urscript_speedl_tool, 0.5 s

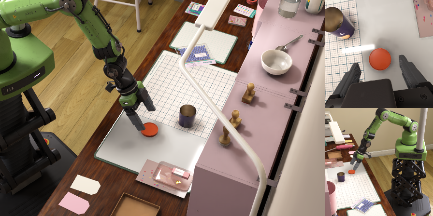R 20 1364 1222, 46 87 -17, -36 0 -93, 84. Camera 1431, 4 73 68, 100 -6 0

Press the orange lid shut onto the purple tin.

speedl(in_tool([-0.007, 0.001, 0.052, 0.00, 0.00, 0.00]), a=5)
rq_move(27)
